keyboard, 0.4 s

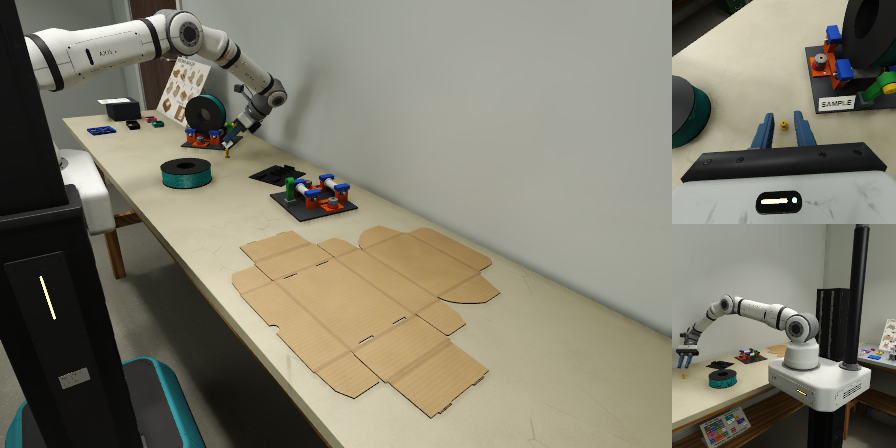R -343 404 1377, -71 70 7, 10 0 99, 28. Base. Camera 1294, 2 46 89, 100 -5 0

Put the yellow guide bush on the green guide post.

> d3 f32 s4
